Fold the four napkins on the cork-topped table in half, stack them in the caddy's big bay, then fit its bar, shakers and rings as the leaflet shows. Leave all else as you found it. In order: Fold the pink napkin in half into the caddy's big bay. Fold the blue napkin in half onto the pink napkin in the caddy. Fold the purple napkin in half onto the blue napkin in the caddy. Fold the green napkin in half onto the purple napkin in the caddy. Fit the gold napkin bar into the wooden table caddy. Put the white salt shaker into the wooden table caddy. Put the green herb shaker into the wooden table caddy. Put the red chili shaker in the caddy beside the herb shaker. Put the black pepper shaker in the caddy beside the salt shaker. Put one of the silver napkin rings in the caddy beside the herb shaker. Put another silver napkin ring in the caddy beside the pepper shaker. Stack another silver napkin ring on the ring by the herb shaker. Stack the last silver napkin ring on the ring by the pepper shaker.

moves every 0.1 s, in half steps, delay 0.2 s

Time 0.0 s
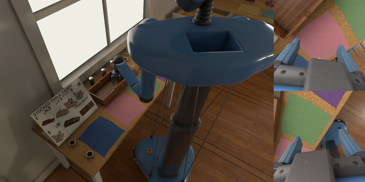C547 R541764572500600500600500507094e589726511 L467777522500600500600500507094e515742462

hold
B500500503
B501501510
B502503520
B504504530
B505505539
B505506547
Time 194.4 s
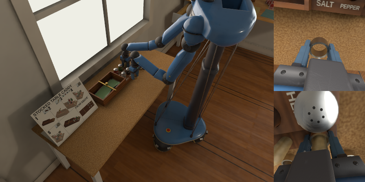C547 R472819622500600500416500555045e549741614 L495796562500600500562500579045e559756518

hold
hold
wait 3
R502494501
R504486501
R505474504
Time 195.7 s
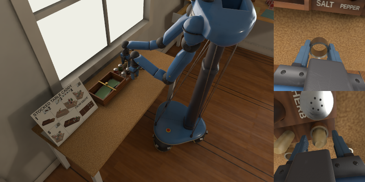C547 R473813623500600500416500555062e552743614 L495796562501600500562500579045e559756518

hold
hold
R503482510499502502500 L503498508500504500500
R504470521499506502500 L504496517500512500500
R505474526501512503500 L503496525500522500500
R507486526501516503503 L504498527500530500500
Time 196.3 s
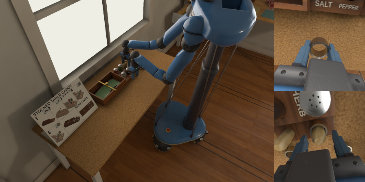C547 R473810624499600500417499556062e553743614 L496796563501600500564500577045e559756518

R506490528499520502500 L504498532500534500500
R504490532499520502500 L504496534502534501500
R506490535501520503500 L505496536502534501500
R506492533501518503504 L505498536500534500500
R504492532501518503500 L505496536500532500500
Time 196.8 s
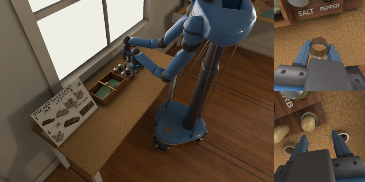C547 R475806632497600500428498569065e555744617 L496796572500600500584500555045e557755522

R503494529501520503500 L502496538500532500500
R500498526499524504500 L500498537500532500500
R497500523499528504500 L499498534502532501500
R495500517499530504500 L501500530502530501500
R496502516498532506500 L499498530500530500500
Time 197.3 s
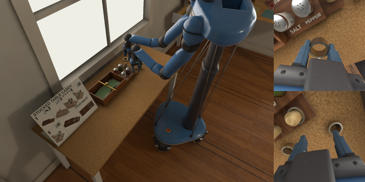C547 R475805641494600501444496583066e556745620 L497795582500600500597500526045e554752528

R494504515498534506500 L496498531500530500500
R492504514498534506500 L497498533500528500500
R491504516498534506500 L497500533500528500500
R491504516499534504500 L495500533502528501500
R491504516499532504500 L498500532502530501500
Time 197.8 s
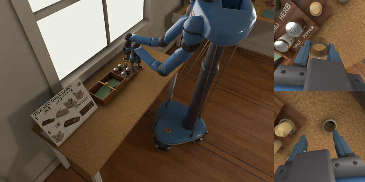C547 R474806645490599501473496596066e557745622 L496795591500600500600499497045e551750533

R492504514498532506500 L498498532500530500500
R492504514498534506500 L495500533500530500500
R492504514498534506503 L495500533500528500500
R492504514498532506500 L498500527500528500500
R496506511498532506500 L497500525502528501500
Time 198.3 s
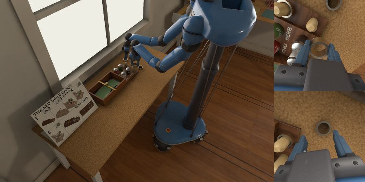C547 R471807649486599503506498600066e556744624 L495795600501600500595499468045e548746540

R494504509499528504500 L497500525502524501500
R496506509499520502500 L496502520500518500500
R497510507499510502500 L491508516499512502500
R499514504 L490514513
R499512502 L490516509500502500500
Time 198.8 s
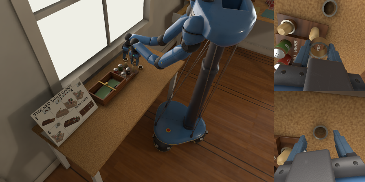C547 R470809652484599506531500595069e555743625 L494796607500600500586500448045e545742545

R499512502 L489514506500504500500
R500508500 L490512503
R501506498 L495508502
L497502501502500501500
R500500500
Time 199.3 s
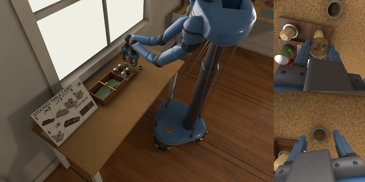C547 R469813653483598505531500595069e554743625 L491801609500600500584500446045e543739548

hold
hold
L500502500
L500506500498502499500
L500508500
L500510500500500500500
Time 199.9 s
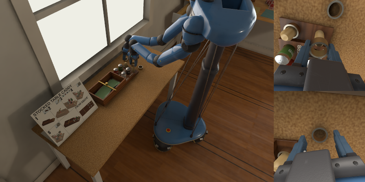C547 R469813653483598505531500595069e554743625 L491801609500600500584500446045e542739548

L500510500
L501510498
L501508498
L500510500
L500510500
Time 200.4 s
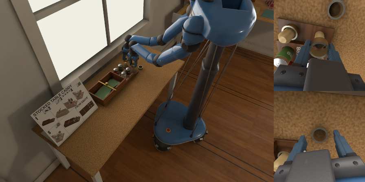C547 R469813653483598505531500595069e554743625 L491804609500600500584500445045e542739548

L500510500
L500510500
L500508500
L500508500
L501510498
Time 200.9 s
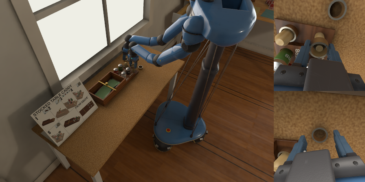C547 R469813653483598505531500595069e554743625 L491807609500600500584500445045e542738549

L500510500
L502510501
L502508501
L500510500
L500510500
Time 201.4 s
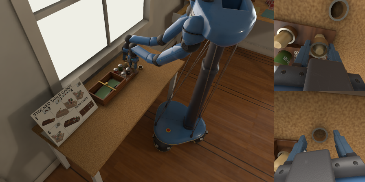C547 R469813653483598505531500595069e554743625 L491810609500600500584500445045e541738549

L500508500
L500508500
L501510498
L500510500
L500508500
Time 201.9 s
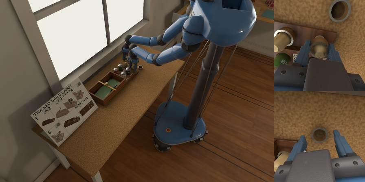C547 R469813653483598505531500595069e554743625 L491813609500600500584500445045e541737549

L500508500
L500510500
L500510500
L503510499
L500510500
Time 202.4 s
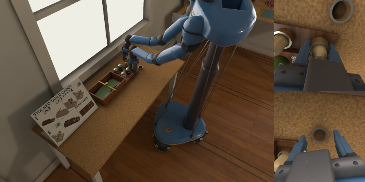C547 R469813653483598505531500595069e554743625 L491815609500600500584500445045e540736550

L500510500
L501508498
L500508500
L500508500
hold
